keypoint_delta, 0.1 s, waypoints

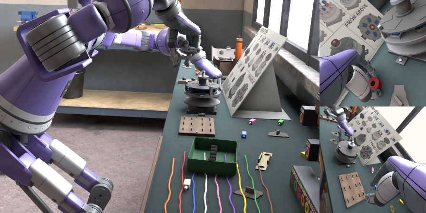R 64 188 1067, 0 100 0, 81 0 58, 10, tips 15 29 125, 15 65 125, 7 43 74, -10 40 66. L 194 385 1453, 0 100 0, -83 0 56, 24, tips 15 -25 124, 24 -63 125, 6 -64 125, -10 -40 65. Base. Camera 400, 1 29 96, 100 -2 0

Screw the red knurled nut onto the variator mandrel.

R501500501504500501496500496t500499500i500500500m500500499r500500499 L501499499512501493485501510t502482495i499508497m500508497r500500498 B500500500
